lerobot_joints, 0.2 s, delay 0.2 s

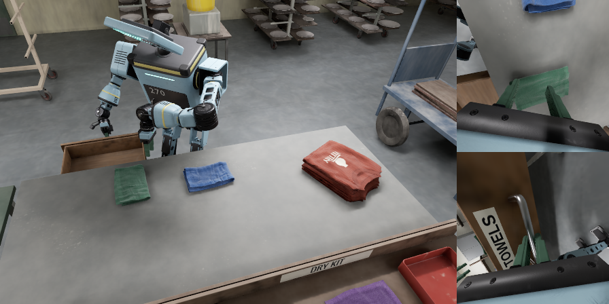R joints -34 42 10 90 -45 40 -29, 190 -425 693, 62 54 -57, -44 -36 -82, 12. L joints 109 24 -101 118 76 -84 22, 405 69 967, 20 6 -98, 94 28 21, 54. Torso joints 477. Base. Camera 1358 849 2004, -70 -27 -66, -37 93 3
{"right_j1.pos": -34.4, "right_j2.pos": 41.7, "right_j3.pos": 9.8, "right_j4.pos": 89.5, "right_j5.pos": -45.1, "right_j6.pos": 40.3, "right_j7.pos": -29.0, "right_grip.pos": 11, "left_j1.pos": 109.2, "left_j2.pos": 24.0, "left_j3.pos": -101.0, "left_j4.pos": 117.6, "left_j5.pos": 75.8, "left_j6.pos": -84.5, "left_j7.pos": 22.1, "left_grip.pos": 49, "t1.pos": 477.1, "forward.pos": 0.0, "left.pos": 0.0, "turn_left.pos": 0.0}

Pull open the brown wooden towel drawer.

{"right_j1.pos": -35.8, "right_j2.pos": 41.4, "right_j3.pos": 11.1, "right_j4.pos": 89.4, "right_j5.pos": -44.8, "right_j6.pos": 40.9, "right_j7.pos": -30.0, "right_grip.pos": 5, "left_j1.pos": 109.3, "left_j2.pos": 24.0, "left_j3.pos": -101.0, "left_j4.pos": 117.8, "left_j5.pos": 75.8, "left_j6.pos": -84.5, "left_j7.pos": 22.3, "left_grip.pos": 49, "t1.pos": 477.1, "forward.pos": 0.0, "left.pos": 0.0, "turn_left.pos": 0.0}
